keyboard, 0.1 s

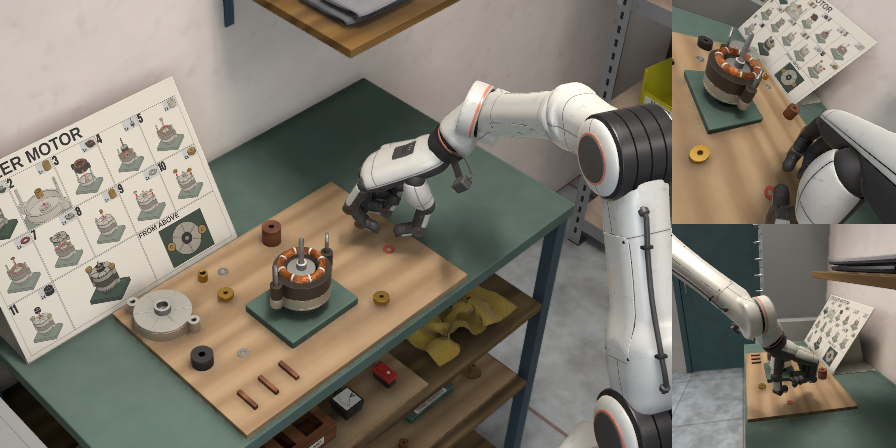R 108 1273 1391, -1 100 -1, -98 -1 22, 9, tips 25 45 155, 25 89 156, 9 61 106, -14 57 94, -30 56 84. Camera 1325, 1 67 74, 100 -2 0

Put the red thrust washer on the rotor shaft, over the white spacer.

> d2 f6 w1 e1
